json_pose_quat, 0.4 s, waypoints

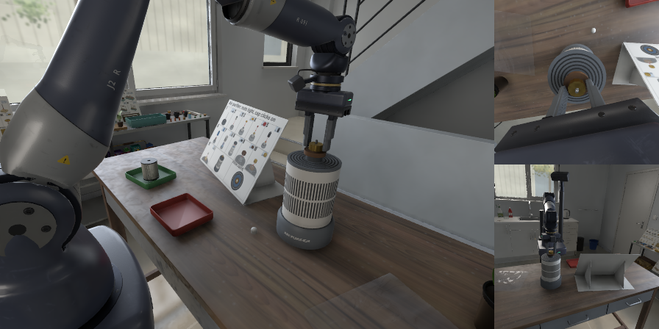R 585 -55 256, -1 0 -100, -16 99 0, 38. Base. Camera 104 -372 438, 59 70 -40, 77 -64 3
{"arm": {"position": [0.585, -0.055, 0.256], "rotation": [0.004, 0.079, -0.997, 0.001], "gripper": 0.038}, "base": [0.000, 0.000, 0.000]}

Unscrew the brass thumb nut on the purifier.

{"arm": {"rotation": [0.005, 0.083, -0.997, 0.001], "gripper": 0.000}}
